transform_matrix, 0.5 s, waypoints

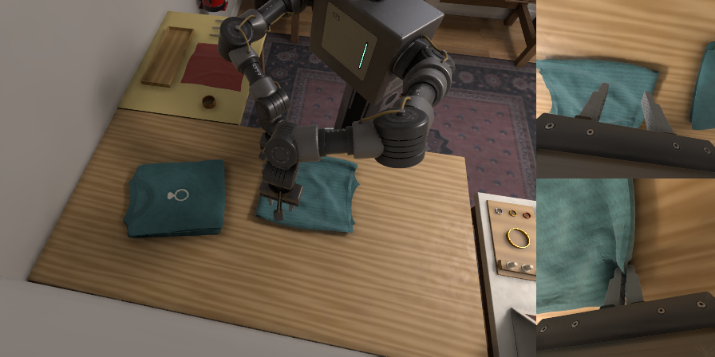R 451 69 27, -6 8 -99, 62 -78 -10, 5. L 594 271 171, -1 0 -100, 59 -81 -1, 52. Base. Camera 808 543 1016, -24 -38 -89, -81 58 -3
right matrix: 0.786 0.616 -0.061 0.451 0.619 -0.781 0.084 0.069 0.004 -0.104 -0.995 0.027; gripper: 0.005
left matrix: 0.810 0.586 -0.011 0.594 0.586 -0.810 0.003 0.271 -0.007 -0.009 -1.000 0.171; gripper: 0.052
base: 0.000 0.000 0.000

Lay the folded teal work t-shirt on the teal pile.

right matrix: 0.785 0.617 -0.061 0.452 0.620 -0.780 0.085 0.069 0.005 -0.105 -0.994 0.027; gripper: 0.000
left matrix: 0.753 0.655 -0.066 0.613 0.658 -0.749 0.077 0.199 0.001 -0.101 -0.995 0.078
base: 0.000 0.000 -0.001
